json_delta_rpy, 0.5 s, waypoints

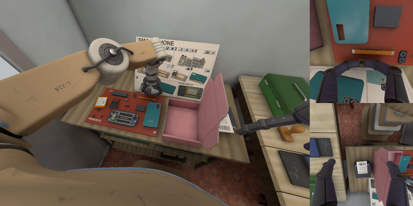R 254 -241 276, 0 0 -100, 0 100 0, 126, tips 0 -74 146, 0 74 147. L 513 141 25, 0 0 -100, -12 99 0, 6, tips 0 12 130, 0 -11 130. Base. Camera 94 16 542, 57 15 -80, 25 -97 0

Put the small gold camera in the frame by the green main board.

{"right": {"position": {"x": 0.3, "y": 1.2, "z": 0.2}}, "left": {"position": {"x": -66.1, "y": 67.9, "z": 5.9}, "rotation": {"roll": -0.3, "pitch": -0.2, "yaw": -2.2}, "grip": 0.00, "thumb": {"thumb_x": 0.0, "thumb_y": -4.9, "thumb_z": -2.1}, "index": {"index_x": 0.0, "index_y": 8.0, "index_z": -4.0}}, "base": {"forward": 0.1, "left": -0.2, "turn_left": 0.0}}
